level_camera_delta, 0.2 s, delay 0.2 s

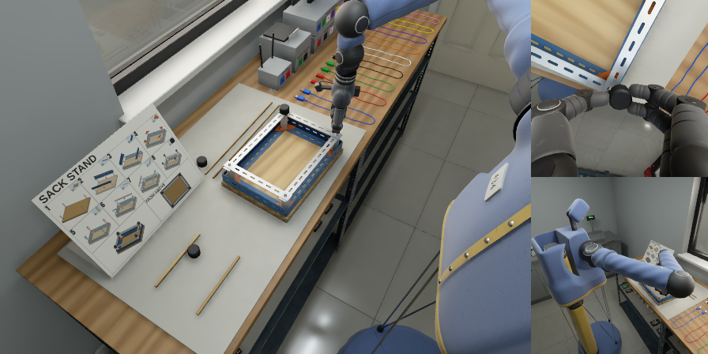R 218 846 931, 0 100 6, 20 -5 98, 26, tips 0 -25 158, 15 23 160, -15 23 160. Base. Camera 987, -2 77 64, 100 2 0

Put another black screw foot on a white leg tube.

R501506483501470498485t500513494i500488494m500487494 B500500500
